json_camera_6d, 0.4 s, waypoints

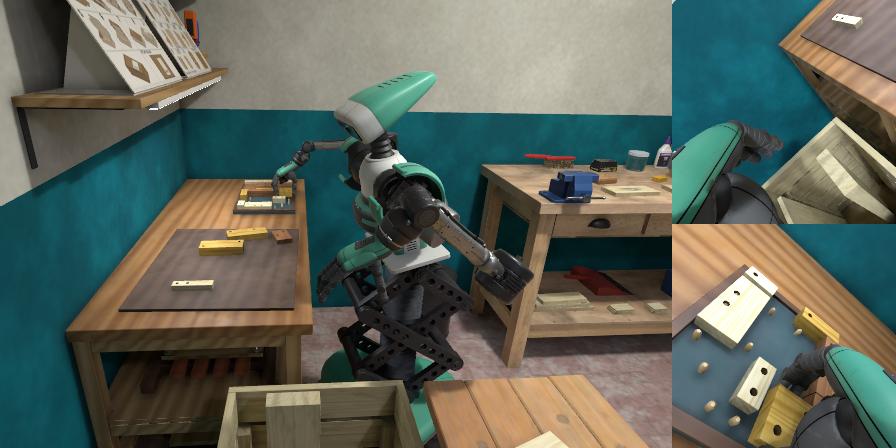R -221 -141 1895, -2 92 38, -100 2 -8, 50, tips 15 13 125, 24 78 125, 6 78 125, -10 43 56, -22 41 51. L 35 137 851, -4 92 38, 100 7 -6, 96, tips 15 12 123, 21 -106 124, 4 -106 125, -13 -107 122, -28 -104 102. Base. Camera 649, 3 -92 -38
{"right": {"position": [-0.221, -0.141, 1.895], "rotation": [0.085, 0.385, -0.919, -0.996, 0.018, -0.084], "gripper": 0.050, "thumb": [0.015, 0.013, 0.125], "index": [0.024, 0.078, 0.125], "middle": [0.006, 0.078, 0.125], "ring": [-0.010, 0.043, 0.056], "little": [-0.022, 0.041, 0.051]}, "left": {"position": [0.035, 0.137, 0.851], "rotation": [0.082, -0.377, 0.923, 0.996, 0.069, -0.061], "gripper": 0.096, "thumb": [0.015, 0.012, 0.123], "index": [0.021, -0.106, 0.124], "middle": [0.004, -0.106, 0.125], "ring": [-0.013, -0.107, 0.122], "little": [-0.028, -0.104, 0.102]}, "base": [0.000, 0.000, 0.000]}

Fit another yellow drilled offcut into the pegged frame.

{"right": {"position": [-0.221, -0.131, 1.899], "rotation": [0.085, 0.385, -0.919, -0.996, 0.018, -0.085], "gripper": 0.035, "thumb": [0.016, 0.032, 0.122], "index": [0.023, 0.069, 0.124], "middle": [0.006, 0.068, 0.123], "ring": [-0.010, 0.043, 0.056], "little": [-0.021, 0.040, 0.052]}, "left": {"position": [0.035, 0.137, 0.851], "rotation": [0.083, -0.377, 0.923, 0.996, 0.069, -0.061], "gripper": 0.096, "thumb": [0.015, 0.012, 0.123], "index": [0.021, -0.106, 0.124], "middle": [0.004, -0.106, 0.125], "ring": [-0.013, -0.107, 0.122], "little": [-0.028, -0.104, 0.102]}, "base": [0.000, 0.000, 0.000]}
